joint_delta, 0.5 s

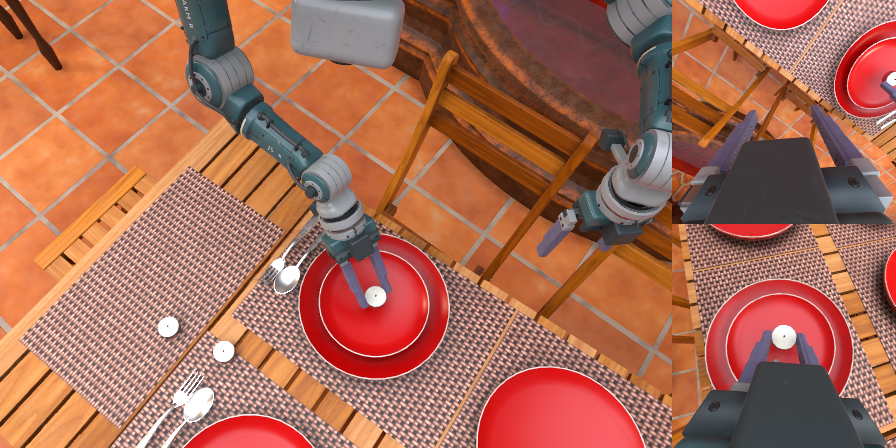R joints 18 4 -48 74 3 -47 22, 393 13 793, 54 29 -79, 47 -88 0, 36. L joints 61 47 -60 75 69 -92 23, 397 295 941, 0 0 -100, 0 -100 0, 80. Torso joints 629. Camera 654 -75 1636, -42 4 -91, 9 100 0

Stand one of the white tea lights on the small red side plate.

R552421491330494581493491 L500500500499501500499500
